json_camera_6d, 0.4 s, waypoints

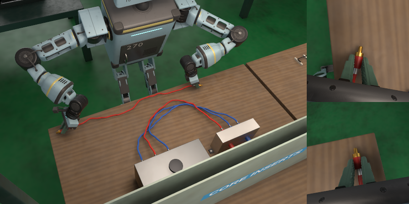R -473 145 1323, -55 67 50, -43 -74 51, 16. L 267 -104 1540, 38 51 77, 10 81 -58, 16. Base. Camera 2015, 3 -59 -81
{"right": {"position": [-0.473, 0.145, 1.323], "rotation": [-0.717, -0.066, -0.694, -0.428, -0.743, 0.514], "gripper": 0.016}, "left": {"position": [0.267, -0.104, 1.540], "rotation": [0.919, -0.300, -0.256, 0.101, 0.806, -0.583], "gripper": 0.016}, "base": [0.000, 0.000, 0.000]}

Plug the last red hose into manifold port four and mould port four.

{"right": {"position": [-0.355, 0.126, 1.276], "rotation": [-0.570, 0.101, -0.815, -0.688, -0.602, 0.407], "gripper": 0.000}, "left": {"position": [0.274, -0.087, 1.463], "rotation": [0.911, -0.117, -0.395, -0.156, 0.789, -0.594], "gripper": 0.000}, "base": [0.000, 0.000, 0.000]}
